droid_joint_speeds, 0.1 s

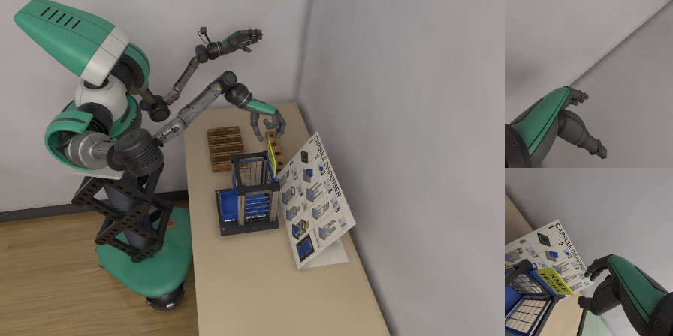R joints 120 28 -99 91 65 -79 37, 593 -95 405, 24 -42 -87, 94 33 10, 39, tips 15 20 125, 23 74 125, 6 74 125, -10 40 66, -21 39 60. L joints 10 13 29 131 15 -42 85, 502 418 439, 94 -32 10, -30 -94 -17, 96, tips 15 12 123, 21 -106 124, 4 -106 125, -13 -107 122, -28 -104 102. Torso joints 318. Base. Camera 589 -945 1209, -3 66 -75, 100 8 3

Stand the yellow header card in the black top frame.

[0.22, 0.37, 0.17, 0.69, 0.13, -0.38, 0.14, 0.43, 0.000, 0.000, 0.000, 0.000, 0.000, 0.000, 0.000, 0.000, 0.000, 0.000, 0.000, 0.000, 0.000, 0.000, 0.000, 0.00, 0.00, 0.00, -0.01, 0.00, 0.01, 0.00, 0.00, 0.000, 0.000, 0.000, 0.000, 0.000, 0.000, 0.000, 0.000, 0.000, 0.000, 0.000, 0.000, 0.000, 0.000, 0.000, 0.001, 0.000, 0.000, 0.00]
